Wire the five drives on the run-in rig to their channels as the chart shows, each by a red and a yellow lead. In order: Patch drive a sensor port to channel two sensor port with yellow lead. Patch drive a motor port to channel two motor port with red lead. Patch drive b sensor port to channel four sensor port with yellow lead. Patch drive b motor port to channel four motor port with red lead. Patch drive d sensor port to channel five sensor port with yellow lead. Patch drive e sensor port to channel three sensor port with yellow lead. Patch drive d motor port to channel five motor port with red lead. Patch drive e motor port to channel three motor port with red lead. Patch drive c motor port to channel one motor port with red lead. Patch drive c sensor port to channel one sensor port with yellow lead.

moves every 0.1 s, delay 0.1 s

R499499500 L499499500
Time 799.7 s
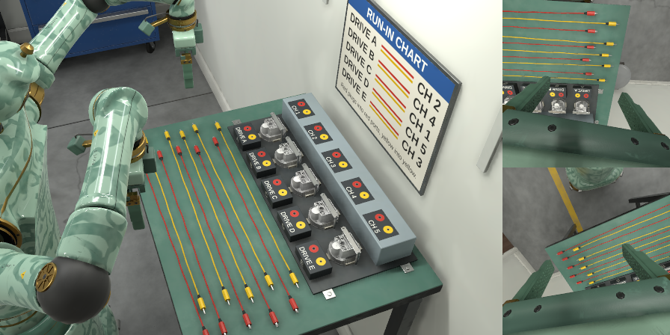C545 R448690418501600500482500598110e443651347 L461693527500600500481500598110e402660562

R499497500 L499496500
R498490500e498493500 L498489500e494484497
R497482499500500499500e495484500 L498481499500500499500e491472494
R497474499e492477500 L497473499e490466493
R498472499e492475501 L497472499e492467492
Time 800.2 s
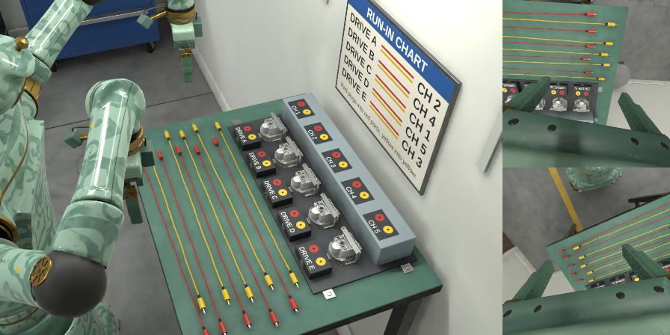C545 R447683418501600500482500598110e441645348 L460686527500600500481500598110e399650560

R500473500e492475501 L499473500e494469492
R500476501e492476501 L501476500e495472493
R500479500e493478501 L500479500e496475494
R500480500e494479500 L500480500e496476494
R500480500e494479500 L500480500e497476494
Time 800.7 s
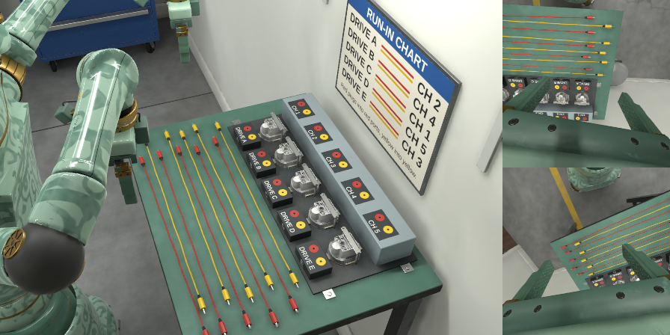C545 R448672418501600500482500598110e437635348 L460675527500600500481500598110e397638557

R501481500e494479500 L501482500e498478494
R501487500e496483500 L501487500500500500500e499482496
R501495500500500501500e499492500 L501495500e500490498
L501500500
hold
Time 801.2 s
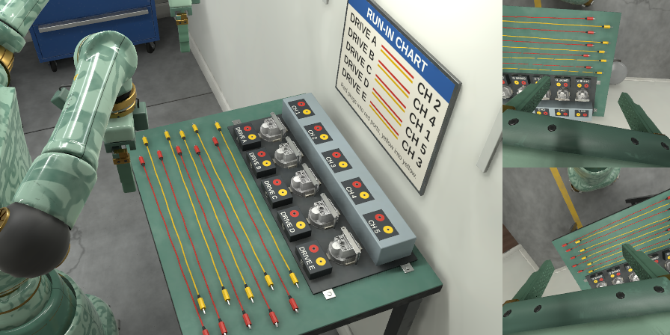C545 R448665418500600500482500598110e435626348 L461669527500600500481500598110e396628554

L500499500500500500500
hold
hold
B502500501
L499499500 B504499502
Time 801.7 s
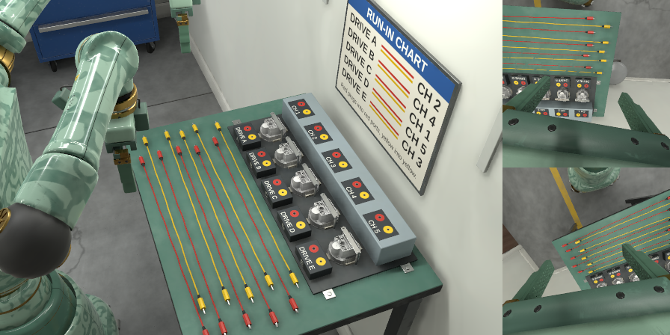C545 R448665418500600500482500598110e435627348 L461669527500600500481500598110e396628554

B507498504
R500500500 B510498506
B514497508
B516496509
B518496510
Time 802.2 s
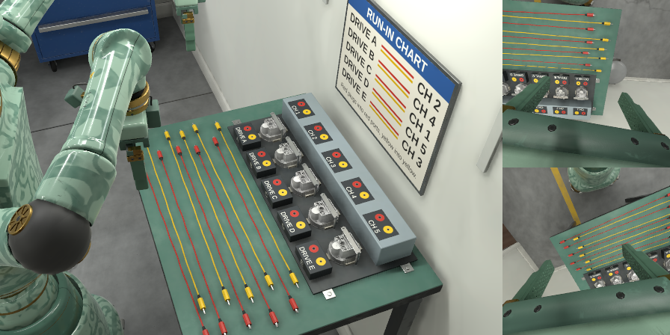C545 R455665420500600500480500598110e444627350 L465669530500600500479500598110e399628555

B520496511
B523495513
B524495514
B525495514
B526495514
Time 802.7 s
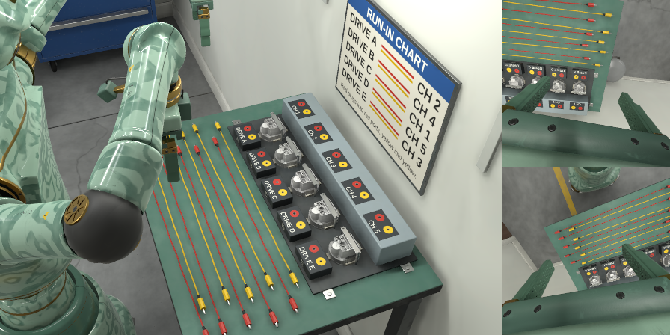C545 R466666425500600500476500597110e456626354 L472669534500600500475500597110e404628557

B527494515
B527494515
B527494515
B526495514
B525495514
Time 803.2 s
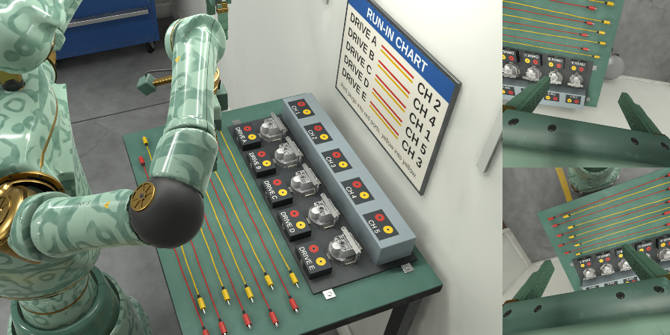C545 R481665431500600500470500596110e474627360 L481669541500600500470500595110e412628560

B524495513
B523495513
B521496511
B518496510
B515496509
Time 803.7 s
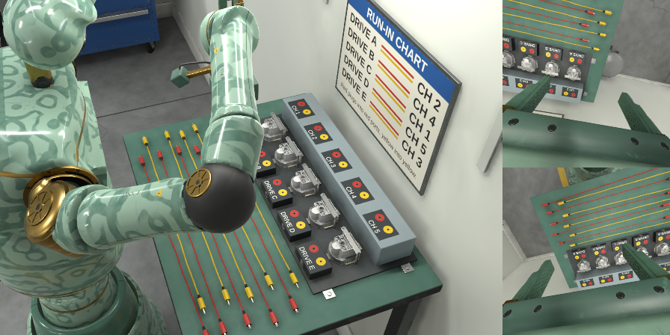C545 R493666437500600500466500594110e490627366 L488669546500600500466500594110e418628562

B513497508
B511498505
B508499504
hold
hold
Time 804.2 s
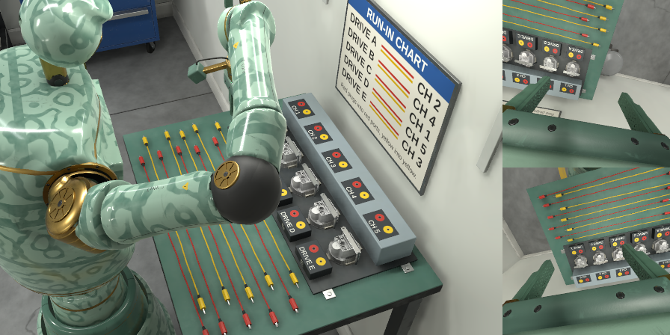C545 R499666440500600500464500593110e499627369 L491669550500600500463500593110e422628564

hold
hold
hold
hold
hold
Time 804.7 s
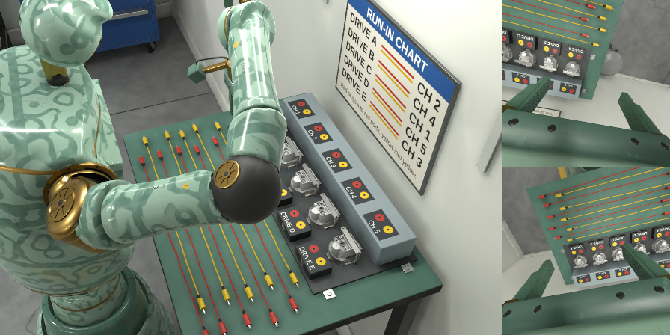C545 R499666440500600500464500593110e499626369 L491669549500600500463500593110e422628564

hold
Re495493499
Re489485496
Re484479497
Re482477498
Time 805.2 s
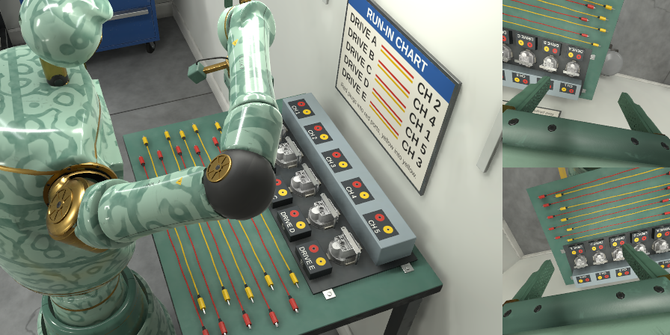C545 R499666440500600500464500593110e497624369 L491669549500600500463500593110e422628564

R498500501500500500460e483479499 L499500500500501500460
R493501506503497504460 L499502500500506500460
R486504512506494509460 L499506499500512500460
R477506521509491516460 L499510499500520500460
R469507528513489521460 L498513499500527500460
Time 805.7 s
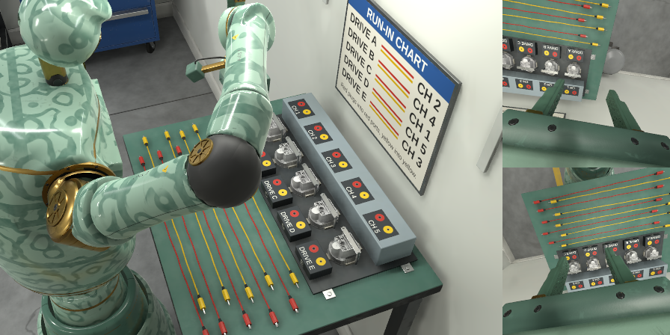C545 R495667443491600505459492591044e493618368 L491670549500600500475500597053e422629565

R465503533516490524500 L496514499500530500481
R464498534517493525500 L496514499500530500500
R466492535518497525500 L497514498500530500500
R469488535518500525500e516528509 L498514499500530500500
R474483536518504526500e514528508 L497514499500530500500
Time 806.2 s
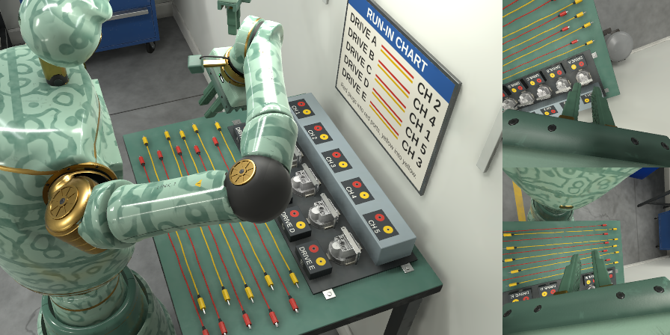C545 R477666461450582528460450577019e503631374 L489678549500600500529500596018e422637569

R480479537517507526500 L497514498500531499500
R488476538516511526500 L497514498500531499500
R495475538515514525500 L497514498500530500500
R503476538513517525500 L497515499499530500500
R511478538511519525500 L497515498499530499500
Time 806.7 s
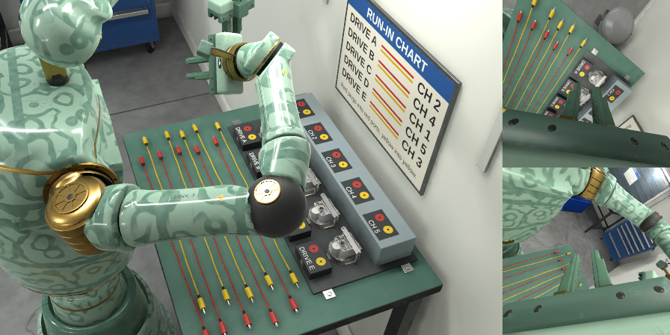C545 R470655480429543556502422562019e509646378 L488686548500600500575500566018e422646572

R520482537508522524500e505522505 L497515498499530499500
R528487535506524522500e503516503 L497514498499531500500
R536494532505525516500e501508500 L497514498499531500500
R541501529504526509500 L496514498498531499500
R546505525503527498500 L496515498498530500500
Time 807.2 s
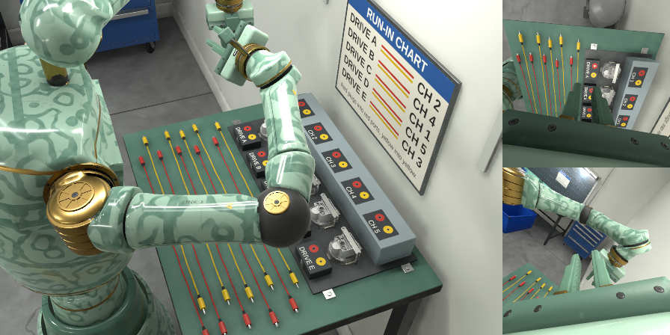C545 R486649500452511587553425539019e511655381 L487694547500600496599500510018e422658574

R550506520503528489500 L496514498498530500500
R553503514503528483500 L497514498498530500500
R553499508504528481500 L496514498498530501500
R554495503503528480500 L496514498497531501500
R554492498503528480500e477444508 L496514498497531501500
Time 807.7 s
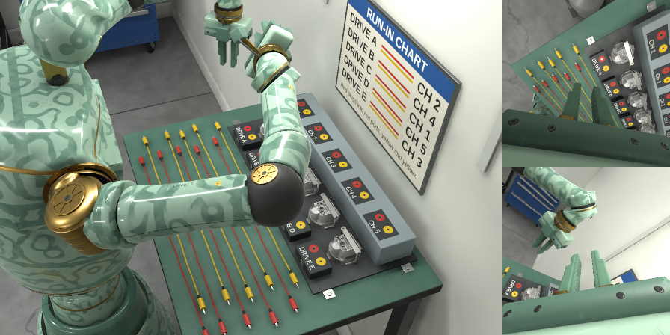C545 R512651507501511599542410509019e506636381 L485702546496600493590501456018e422666575

R554491492502528481500e476451512 L496515499497530502500
R553494487501528485500 L496515499497530503500
R551506482498528493500 L496514498497530503500
R548521479495528501500e483475521 L495514498498530503500e505506497
R543539475491528509500e492488519 L495514499498531504500e505500498
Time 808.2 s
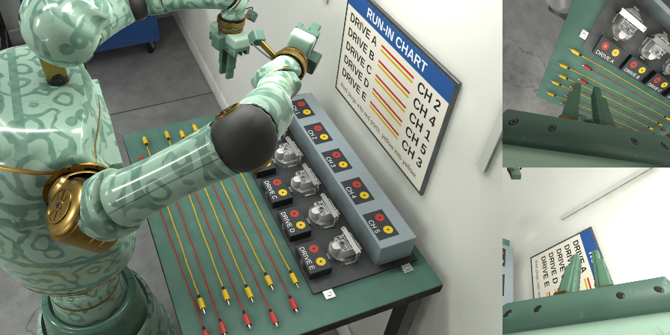C545 R539652501548508587525403495019e497618388 L483710545487599492553500415018e424672574

R537552471489528515500e499499515 L496514500498531505500e506497497
R529562465486527518500e503505513 L496513499498530506500e508497496
R521566462483525518500e505507512 L495513500499530506500e508496496
R512567458480523518500e507510509 L495513500500530506500e508494496
R504566455478521518500e510515506 L495513501501529506500e509494495
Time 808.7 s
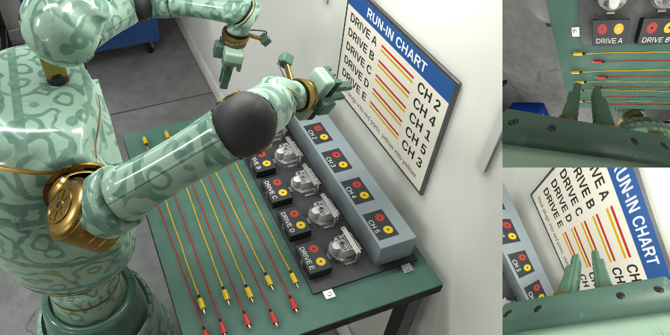C545 R553680485572540556548412500019e498620393 L481717545475597499506500400018e427671572

R495564452476519519500e513521502 L496513501501529507500e510495495
R488560450474517519500e515526499 L496513501502529507500e511495494
R481554449473514518500e516529497 L496513502503529507500e511496494
R475548448472512519500e515532497 L496512502504529507500e511497493
R470541449471510519500e513531498 L497512502505529507500e512496492
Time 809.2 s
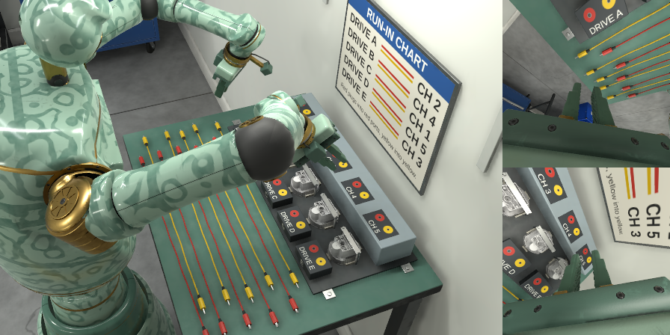C545 R548710460564576508575436516019e505631393 L479724546466593518454500411018e433668569

R467535450471507520500e511529500 L498512502506529507500e510500493
R465528452471504520500e509526500 L498512503507528507500e508505494
R464522454471502521500e507526501 L498512503508528506500e508505494
R466518459473500520500e506524503 L499513503509527505500e506506495
R470517465476499519500e505523505 L500515502508524504500
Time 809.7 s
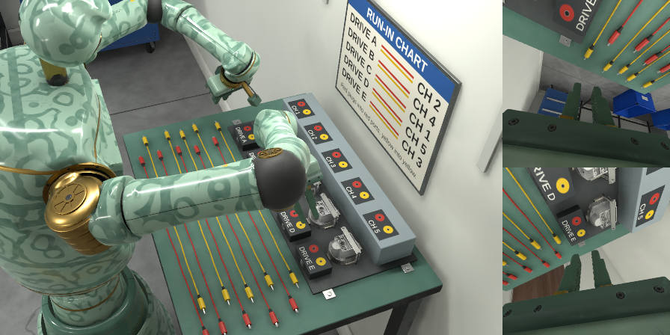C545 R530727433531584457593482533019e511648392 L478731548473583548413501450018e438669566

R479525476484499513500e505529505 L500520501506516503500
R489534488491499507500e505535505 L499524500503508502500
R495534496e503530505 L500523500
R498527499499500501500e501521504 L500518500
R499514500 L499509500500500499500
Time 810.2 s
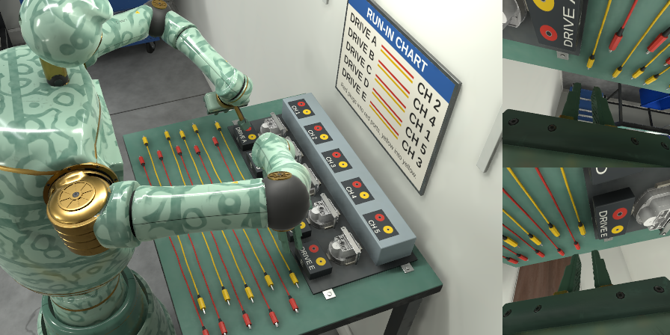C545 R524741426522580444593500536019e513661394 L478741548478580556407499464018e439678564

R499505499 L499503499
hold
hold
R501505497 L498505502
R501511494 L497510505
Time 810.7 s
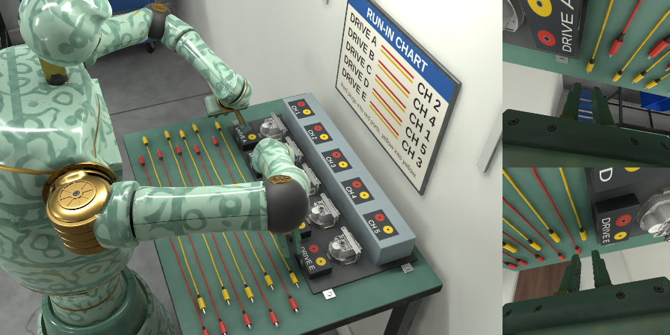C545 R524743426521580444593500536019e513663394 L478743548479580556407500465018e438680564

R502518490 L496517507
R503521489 L496521509
R503521490 L495522508
R502517493 L496518505
R500514497 L498514502
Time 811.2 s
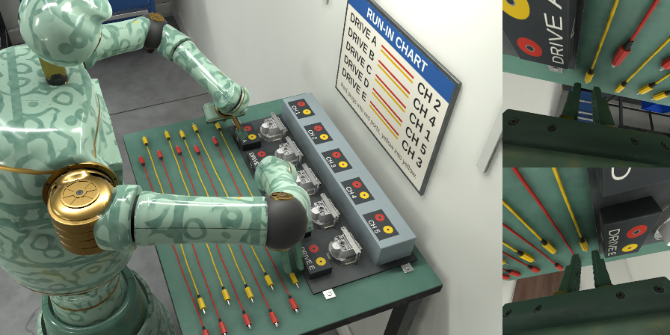C545 R526753421521580444594500535019e513670391 L476753552478580556407500464018e435687564

R499512499 L500512500
R500510500 L500510499
R500508500 L499509500
R499505500 L500505500
R499502500
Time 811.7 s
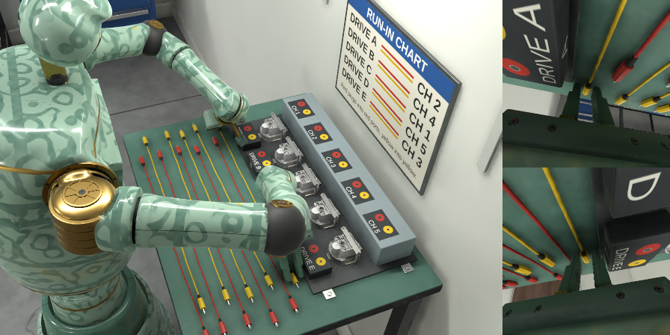C545 R526759421521580444593500536019e512675391 L476759553479580557407500464018e434692563

hold
R500501500500500500481 L499500500499500500482
hold
hold
hold
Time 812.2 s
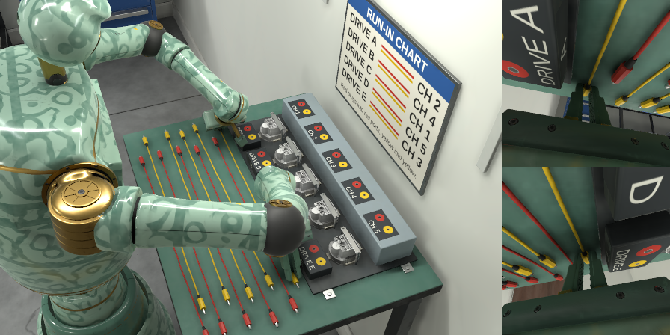C545 R526759421522580443593500536011e512675391 L476759552479580556407500465011e433692563

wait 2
R500497501 L500496500
R500491503501500500500 L500491500500499499500
R501482507504502499500 L501484498498497497500
R502474511507504499500 L500479497496495494500
R502469517512506498500 L501476496493492490500
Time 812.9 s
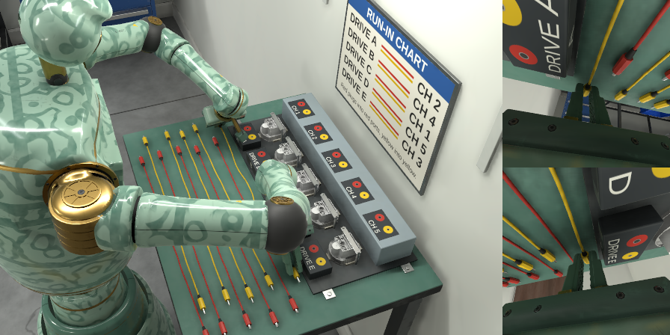C545 R526752424521582447594497533011e513671390 L476753552480583553408503461011e432688565

R503465522517509497500 L502476495491489486500
R504464526520511496500 L502477494489488483500
R505465528521511496500 L502478494489487481500
R505467531522511496500 L502479494488486481500
R505469534522511496500 L503480492487486481500
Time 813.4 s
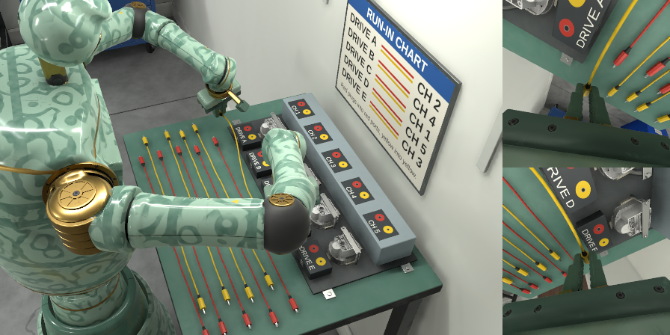C545 R528736436519594472598484514011e512662383 L477743549496593536421519442011e424683572

R506470538522512496500 L504480491487486481500
R507472541522511496500 L505481491488486481500
R508473542522511496500 L505481491488486481500
R507474542523511496500 L505482490488486481500
R507478544523511496500 L506485490488486481500
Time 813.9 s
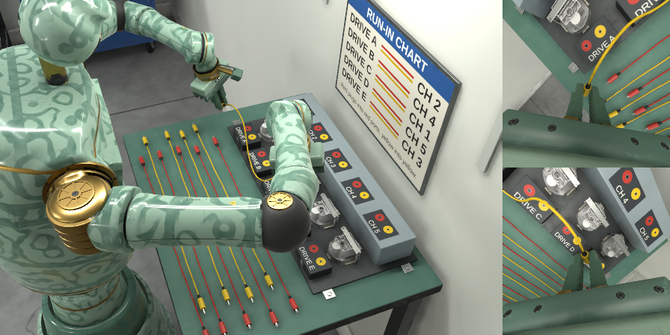C545 R532720459524597510596478483011e512659382 L480732544526595516451528418011e408681578

R508483546522511495500e502505511 L506489489487487480500
R509492550522512495500e502509516 L507495489487487480500
R509499553523512495500 L507501488488486481500
R510504555523512495500 L508504487488486480500
R510508554523511495500 L508507487488486480500
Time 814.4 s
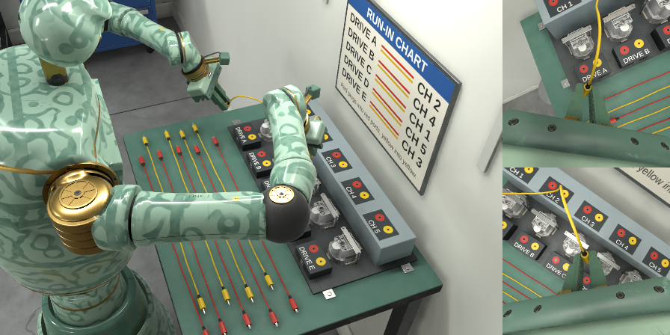C545 R536716483535586537589482457011e513663389 L484730539552585508479522405011e399683579

R510512552522511495500 L508510489488487481500
R509515549521510496500 L507512489488487482500
R507519541519509496500 L506514490490489484500
R505520532516508496500 L504515492492491487500
R503518522511506497500 L503513494494493491500
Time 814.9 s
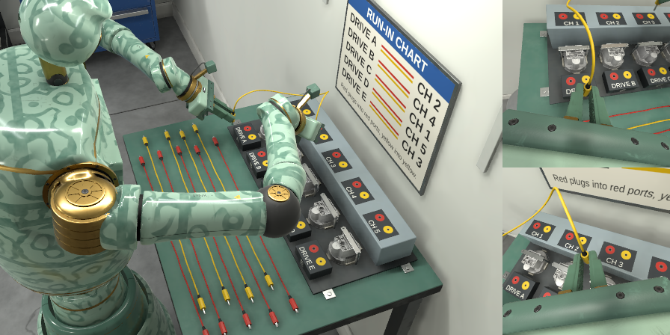C545 R541724509550565558577497437011e510681405 L488736533576564508507504400011e392693576

R501513513507503498500 L501509496496496494500
R500507506
L500501499500499499500
hold
hold
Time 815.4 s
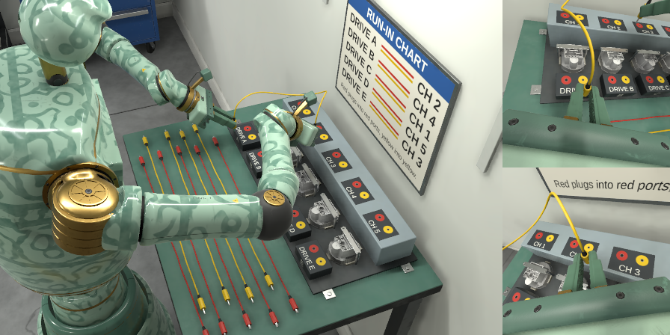C545 R542727512552560560576500435011e508686407 L488739532579560509512500401011e392696575

hold
hold
hold
R504501504501501500500 L506501501
R509503509 L513503503
R514505515500501499500 L520505504501500499500
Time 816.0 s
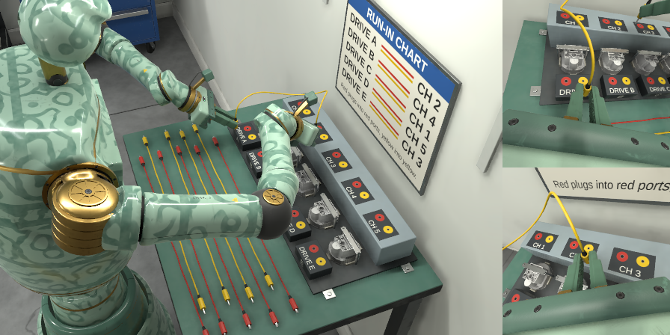C545 R543728514552560560575500434011e508686409 L491739533579561509512500401011e394697574

R517506517 L524507504
R515507515 L521508503
R511508511501500499500 L515508502
R506508506 L508508501
R502508503 L504508500
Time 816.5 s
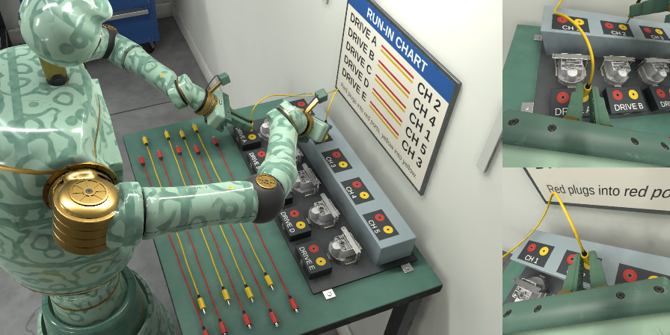C545 R550732521554559560575499434011e504687418 L500744534580560510511501401011e400701572

R500508500 L501507500
R500507500 L499507500
R500507500 L499508499
R500509500 L499510500
R501512500 L500512500
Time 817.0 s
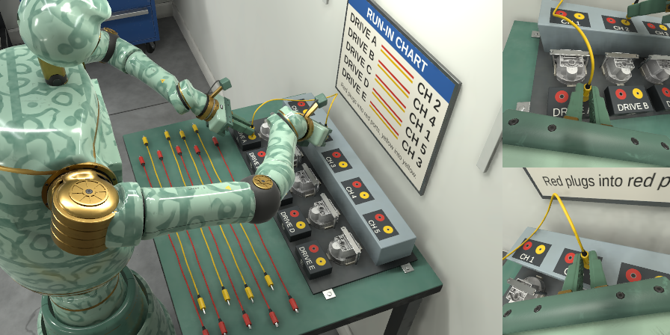C545 R550736521554559561575499434011e503689419 L500747534580559510511501401011e400703571

R501515499 L500514500
R501514499 L500514501
R501515500 L501515501
hold
hold
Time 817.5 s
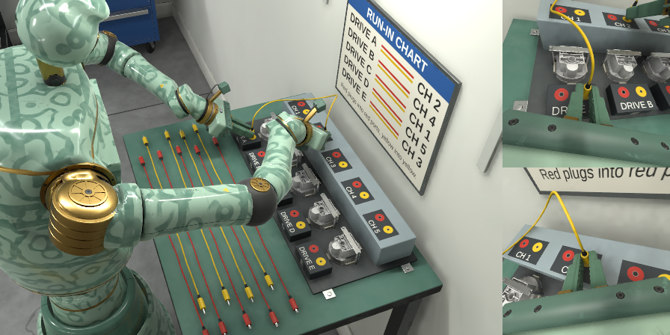C545 R550738521555557561575499434011e502691420 L501749534581557510511501401011e399704570

R501505500 L500505501
R501499499 L500499501
R501498499 L500497500
hold
hold
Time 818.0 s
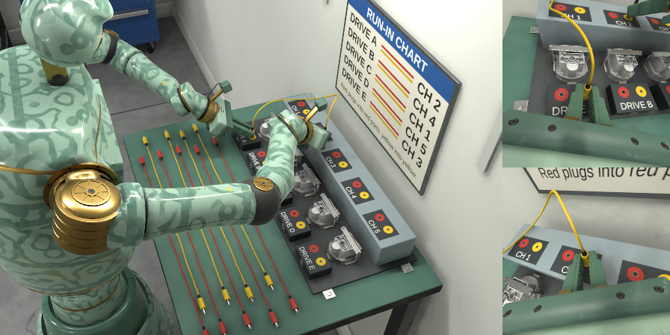C545 R550738521553559561575500434011e503690419 L501749534579560509511501401011e400704571

L499499500
hold
L499499500500500500500
hold
hold
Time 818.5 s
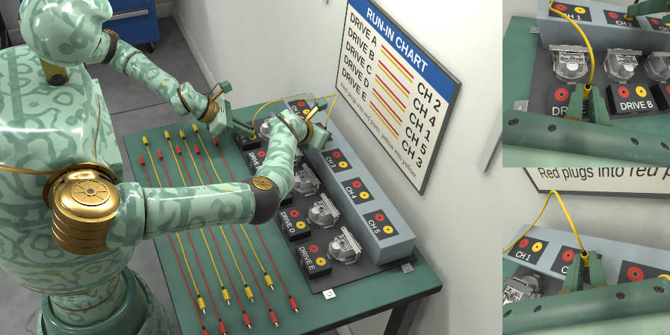C545 R550738521553559560575500434011e503690419 L501749534579560509511500401011e400703571

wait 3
R500498499500501499510 L499499500500500500510
R500498499500501499507 L499499500500500500507
hold
R498498499 L498498499
R496496496 L495494499501500499500
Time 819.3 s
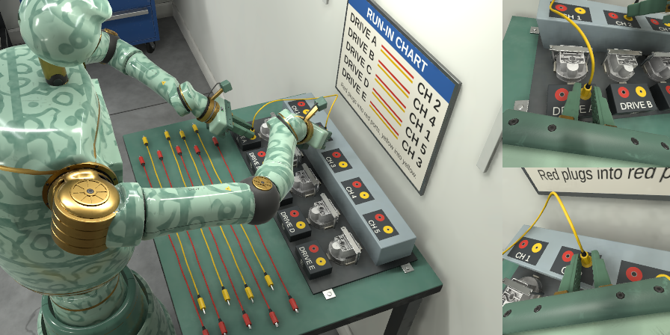C545 R550738521554559560575499433018e503690419 L500749534579560509511500401018e400703571

R493490491 L489490499501500500500
R488484487499499501500 L483486499501501501500
R486476484496498501500 L479483498502502503500
R484467483493496502500 L478481498504505507500
R484458481489494503500 L478480499506507510500
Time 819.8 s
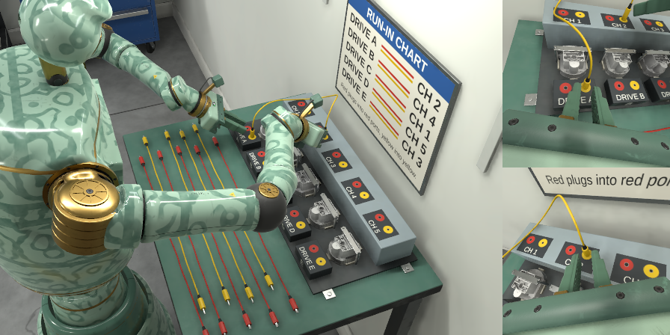C545 R546731516553561559575498434018e506687413 L494743534579561509510502401018e395699573

R484451480485492503500 L477479499508509513500
R484454475482490503500 L479482499510511516500
R484464468480490504500 L483486499510512517500
R487479457479490505500 L488493499511513518500
R488491449478489505500 L492498498512513519500
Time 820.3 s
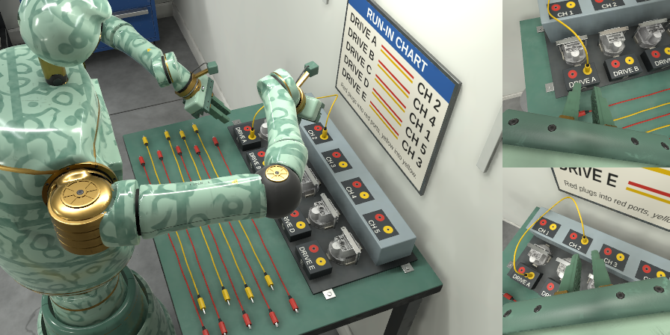C545 R537709502541579546585485449018e512664403 L483733533562578507488518402018e397687578

R489499443477488505500 L494501498512514520500
R490502440477488505500 L495502499512514520500
R490502440477489505500 L494502499512514520500
R489502440477489505500 L494502499513514520500
R490502440477489505500 L495502500513513520500
